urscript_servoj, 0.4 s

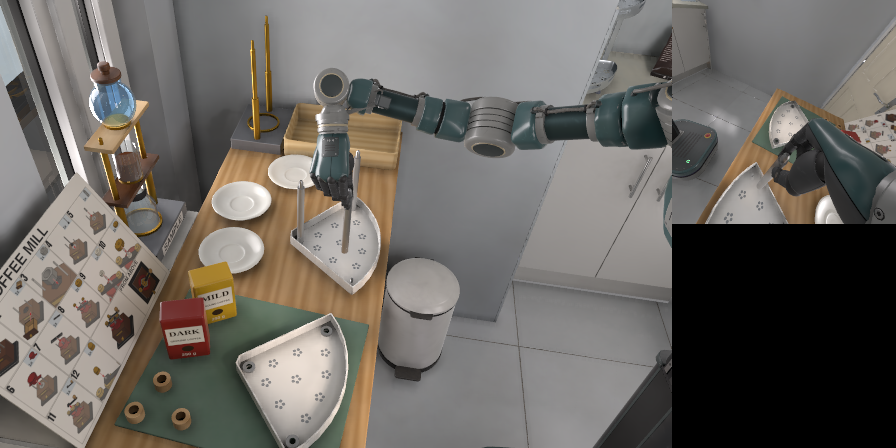R joints 53 32 -20 50 75 -107 -73, 578 -274 231, -25 5 -97, 16 99 1, 4, tips 16 32 124, 16 58 126, 6 45 63, -10 43 56, -22 42 51. Torso joints 895. Base. Camera 603 607 993, 0 -73 -69, -100 -4 5
servoj([0.9210, 0.5501, -0.3480, 0.8734, 1.3119, -1.8679, -1.2743])
rq_move(244)
set_thumb([0.016, 0.032, 0.124])
set_index([0.016, 0.058, 0.126])
set_middle([0.006, 0.045, 0.063])
set_ring([-0.010, 0.043, 0.056])
set_little([-0.022, 0.042, 0.051])
set_torso([0.895])
set_base([0.000, 0.000, 0.0000])

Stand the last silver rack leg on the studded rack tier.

servoj([0.9151, 0.5570, -0.3712, 0.7984, 1.3027, -1.8808, -1.4103])
rq_move(255)
set_thumb([0.017, 0.046, 0.120])
set_index([0.019, 0.042, 0.119])
set_little([-0.021, 0.042, 0.051])
